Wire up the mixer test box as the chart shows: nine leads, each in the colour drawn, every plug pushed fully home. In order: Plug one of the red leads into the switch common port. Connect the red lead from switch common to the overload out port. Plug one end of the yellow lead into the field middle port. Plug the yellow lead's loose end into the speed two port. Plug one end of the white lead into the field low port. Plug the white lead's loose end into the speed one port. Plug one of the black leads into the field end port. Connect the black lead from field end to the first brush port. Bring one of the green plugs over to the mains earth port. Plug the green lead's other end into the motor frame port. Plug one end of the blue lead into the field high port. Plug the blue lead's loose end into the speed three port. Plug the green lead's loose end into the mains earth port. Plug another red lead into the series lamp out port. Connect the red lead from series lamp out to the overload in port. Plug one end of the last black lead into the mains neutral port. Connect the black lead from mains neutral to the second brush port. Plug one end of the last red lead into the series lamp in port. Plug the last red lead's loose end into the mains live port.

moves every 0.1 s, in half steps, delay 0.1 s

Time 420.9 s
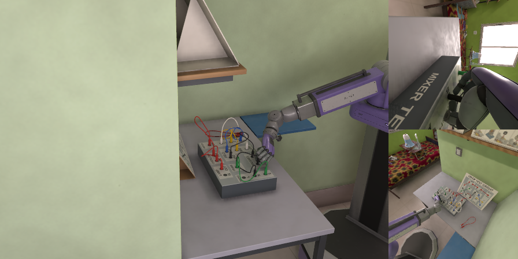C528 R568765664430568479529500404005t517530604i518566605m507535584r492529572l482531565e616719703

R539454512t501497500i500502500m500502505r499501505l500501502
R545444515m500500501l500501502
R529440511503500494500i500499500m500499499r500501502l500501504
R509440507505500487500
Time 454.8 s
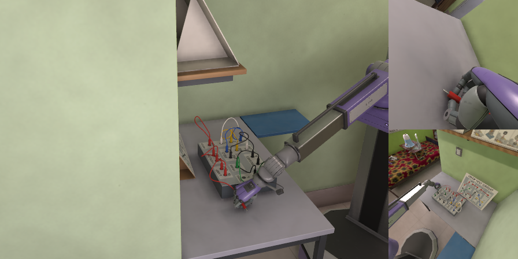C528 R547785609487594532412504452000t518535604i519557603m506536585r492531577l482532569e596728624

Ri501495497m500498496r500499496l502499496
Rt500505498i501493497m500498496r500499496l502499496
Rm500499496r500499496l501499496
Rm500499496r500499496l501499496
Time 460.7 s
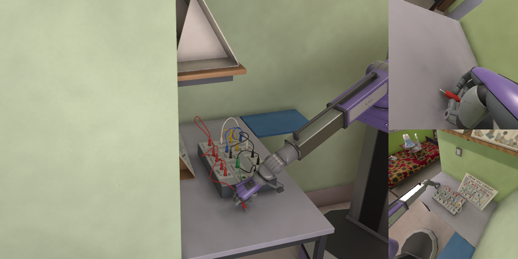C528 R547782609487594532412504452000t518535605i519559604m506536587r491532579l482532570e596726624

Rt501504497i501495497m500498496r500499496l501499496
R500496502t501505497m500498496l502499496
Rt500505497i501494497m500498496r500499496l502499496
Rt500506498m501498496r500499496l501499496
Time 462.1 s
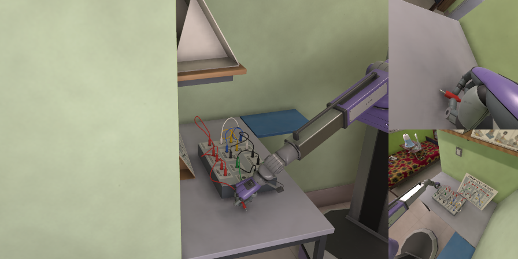C528 R547782609487594532412504452000t518537604i519558604m507532572r492529566l483531557e596726624

R502474500502502502500t502517489l500500501
R500462498506506503500t502518489i504484488m500500499r500500497
R500448496510512505500
R502432496511518507500m500500499l501500500
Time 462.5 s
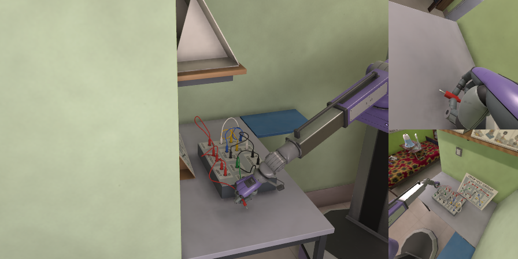C528 R547777609486593534411504455000t518537604i519557603m507532571r492529565l483531557e596720621

R504420500515522508500t503518488i504484489
R502410504519526508500
R502408514525530509500
R503410528527534509500
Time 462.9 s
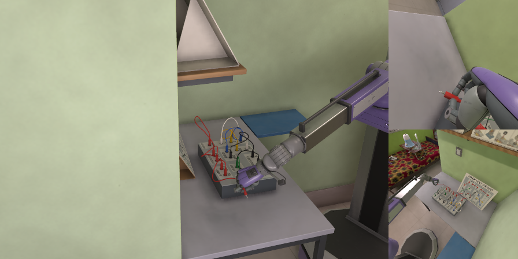C528 R547760609488588546404503470000t517537604i519556603m507532570r492529564l483531556e598708612

R506412541529536507500
R505418551532536505500
R505428563532538503500
R506440573532538501500
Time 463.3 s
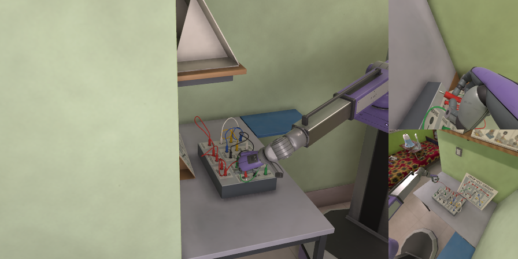C528 R549741620500575567400501499000t517537604i519556603m507532570r492529564l483531556e595698607

R507462583528534499500
R510490592525528497500t503519487i503485490
R511524584518522498500
R509554567514514498500
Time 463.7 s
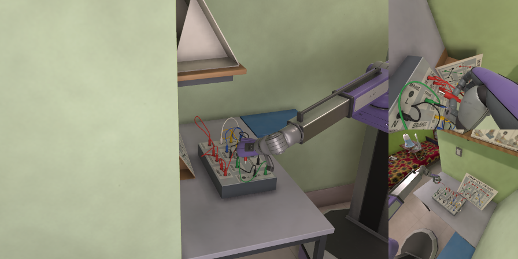C528 R551737635514564576402500517000t517537604i519556603m507532570r492529564l483531556e591701612

R505572543508508499500
R502578520504504498500
R501570506
R502558502
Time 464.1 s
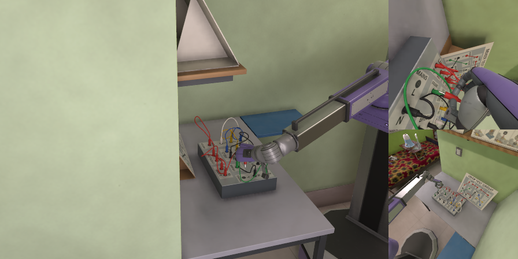C528 R552751642518560578403500523000t517537604i520556603m507532570r492529564l483531556e589715614

R502536502i503483487
R502518504
R502504504
hold
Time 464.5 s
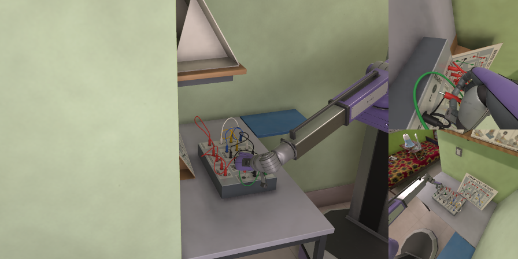C528 R552758642519560578403500523000t517537604i520556603m507532570r492529564l483531556e589719614

hold
hold
hold
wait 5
R496506504
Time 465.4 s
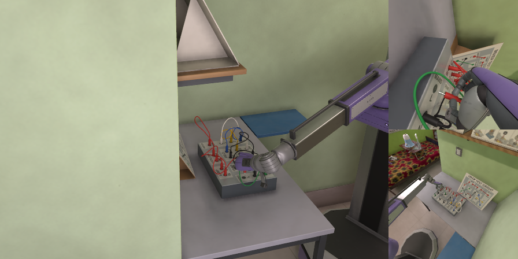C528 R552758642519560578403500523000t517537604i520556603m507532570r492529564l483531556e589719614

R492512503
R494512503
R498508504
R502506502
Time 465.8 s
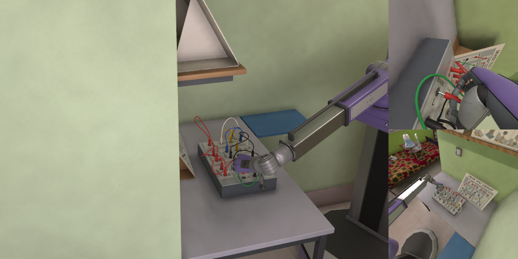C528 R550761643519560578403500523000t517537605i520556603m507532570r492529564l483531556e588722615

R502506502
R502504498
R503502492
R503502488
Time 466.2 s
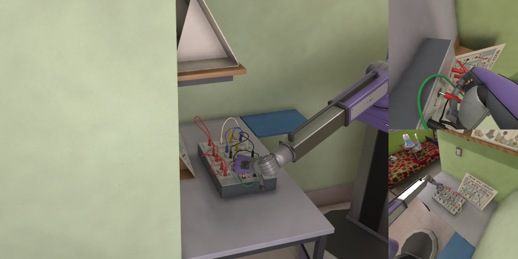C528 R551761642518560578403500523000t516537604i520556603m507532570r492529564l483531556e588722614

R503504488
R503506488
R503506488
R503506490
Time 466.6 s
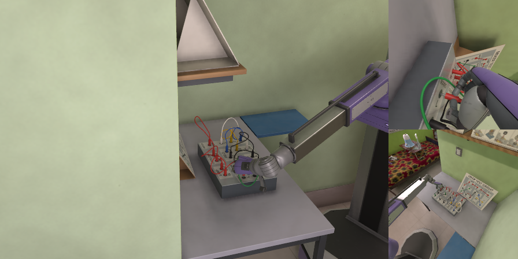C528 R551762640518560578403500523000t516537605i520556603m507532570r492529564l483531556e588722612

hold
hold
hold
hold
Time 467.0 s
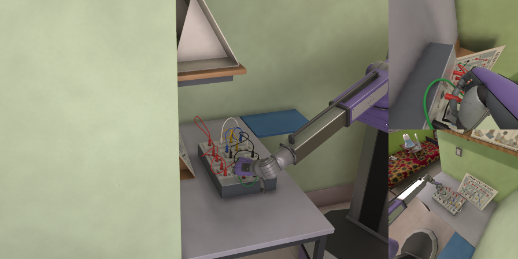C528 R551762639518560578403500523000t516537605i520556603m507532570r492529564l483531556e588723611

R502502500
R502504502
R502508502
R502512502
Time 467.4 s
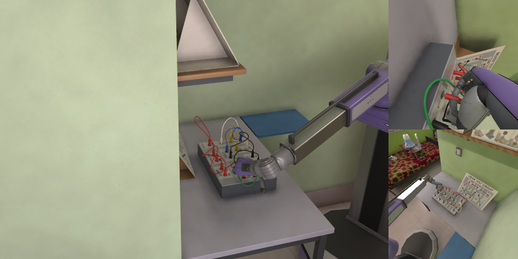C528 R551762639518560578403500523000t516537605i520556603m507532570r492529564l483531556e588723611

R502516500
R502518500
R502522500
R502522502
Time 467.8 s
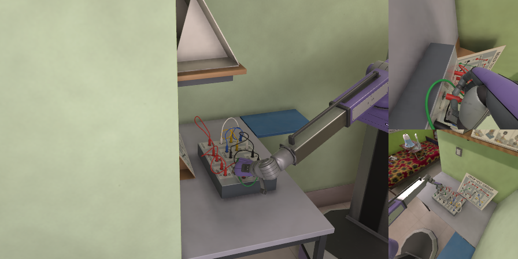C528 R551764639518560578403499523000t514538604i520556603m507532570r492529564l483531556e588724611

hold
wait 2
R504518502
R504520502
hold
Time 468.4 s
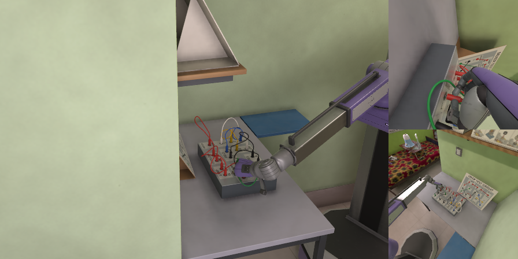C528 R551764639518560578403499523000t513538604i520556602m507532570r492529564l483531556e588725611

hold
hold
R504514504
R506516503
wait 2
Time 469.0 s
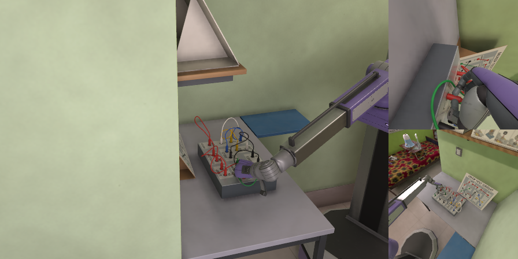C528 R551765639518560578403499523000t513538604i520557602m507532570r492529564l483531556e588726611

R506512505t506516490i503485491m500500501r500501500l500500502
R506510505t505507496i501495497m500501507r500501504l500500505
Rt504495500i499506502m500501510r500501506l500501511
R504506500t503492501i498510503m499503513r499502511l500501508
R499492488t502490501i498511503r499502509
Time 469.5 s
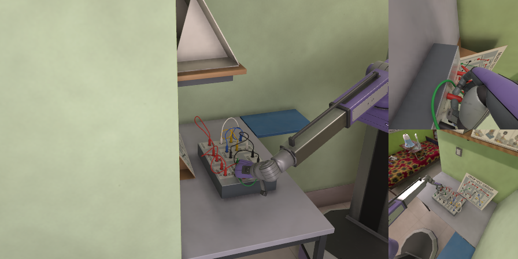C528 R551766639518560578403500523000t516536603i519560603m507533579r492530571l483531563e589726611

R495470471t501493501i498509502m499503506r499501506l500501504
R491456457t501497500r500501503l500501506
R489448451i499502501
R492446461500498500500i500498500l500501502
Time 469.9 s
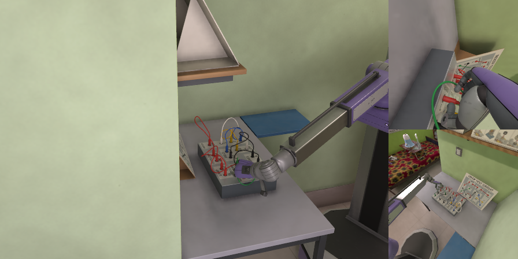C528 R550760632518560578403500523011t518528604i517570606m506536586r491531579l482532570e587720604

R499446476498496500500r500500499
R504432482498492500500i501497499
R508418481498490498500i500498499
R510404481496488498500l500500501
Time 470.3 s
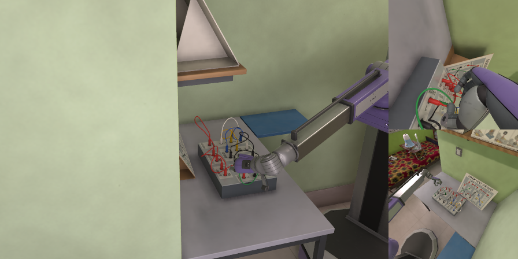C528 R550747626515561578402501519010t518528604i518568605m506537586r491532579l482533570e589707600

R514394485494484495500
R520388500495476493500
R528388517493470493500
R536400540493462491500
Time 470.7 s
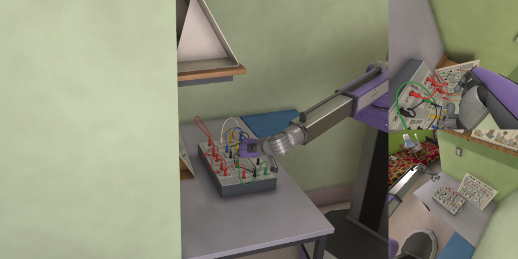C528 R553723625505564577400506502010t518528604i518568605m506537586r491532579l482533570e597686605

R540412563491456489500
R539436585492450485500
R535462600492448485500
R532484610494448483500
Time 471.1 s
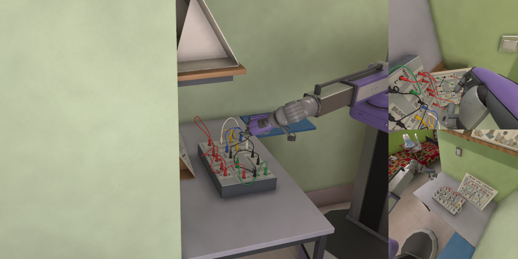C528 R560710637488568573405513472010t518528604i518568605m506537586r491532579l482532570e612671631

R530496612496448483500
R527502607498452484500
R522504597498458486500
R518506578499466488500
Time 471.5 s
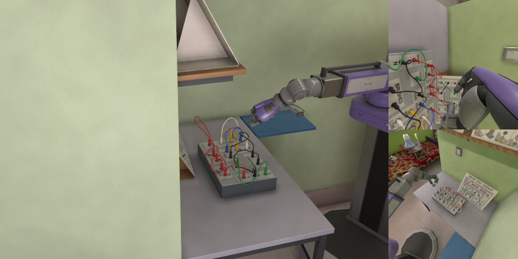C528 R565710658472572563423522441010t518528604i518568605m506537586r491532579l482532570e620668661

R514504558499474490500
R507502533
R502500514500496498500
R500500502
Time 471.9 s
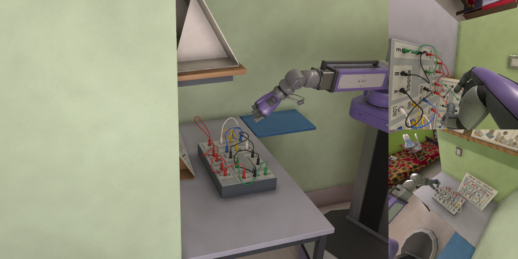C528 R567711668466574558434525429010t518528604i518568605m506537586r491532579l482532570e622668671

hold
hold
hold
hold
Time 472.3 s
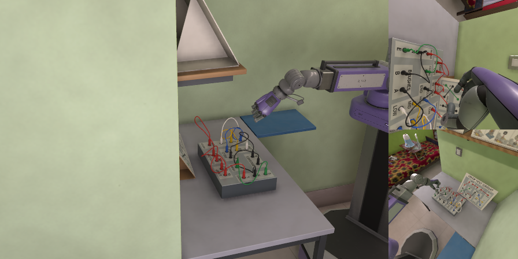C528 R567711668466574558434526429010t518528604i518568605m506537586r491532579l482532570e622668670

R502500502
hold
hold
hold
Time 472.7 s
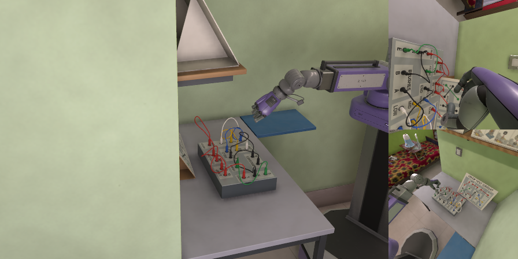C528 R567711668467574558434526430010t518528604i518568605m506537586r491532579l482532570e622668670

hold
hold
hold
hold
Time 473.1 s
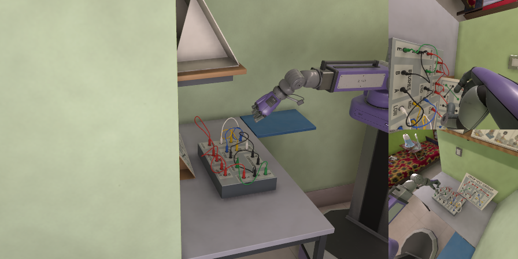C528 R567711668467574558434526430010t518528604i518568605m506537586r491532579l482532570e622668670

done
